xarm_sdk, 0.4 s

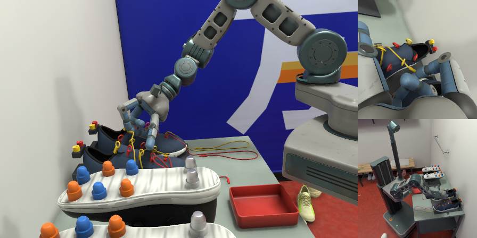R 537 362 130, 13 82 -56, 99 -14 3, 84, tips 0 -126 136, 8 0 129, 0 -24 98, -8 0 129. Base. Camera -122 708 433, 72 -60 -34, -66 -75 -7
arm.set_servo_cartesian([536.8, 361.9, 130.5, 177.2, -55.9, 84.2])
arm.set_gripper_position(443)
arm.move_thumb(0.0, -126.3, 135.6)
arm.move_index(8.0, 0.0, 129.4)
arm.move_middle(0.0, -23.7, 98.4)
arm.move_ring(-7.7, 0.0, 129.4)
base.move(0.0, 0.0, 0.0)

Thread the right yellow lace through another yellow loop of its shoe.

arm.set_servo_cartesian([523.0, 307.7, 211.2, 170.2, -43.5, 85.5])
arm.set_gripper_position(445)
arm.move_thumb(0.0, -125.7, 135.5)
arm.move_index(1.5, 0.0, 123.9)
arm.move_middle(0.0, -23.8, 98.2)
arm.move_ring(-1.3, 0.0, 123.5)
